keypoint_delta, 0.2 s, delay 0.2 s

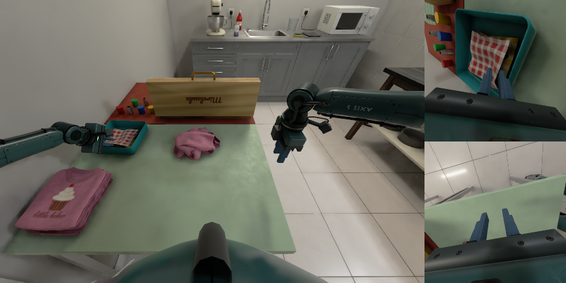R 223 406 370, -1 100 0, 0 0 -100, 30. L -446 491 522, 4 78 63, -5 63 -78, 14. Base. Head 0 43. Camera 1348, 0 68 73, 100 0 0

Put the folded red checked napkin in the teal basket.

L504471489498508489499505498 B500500500
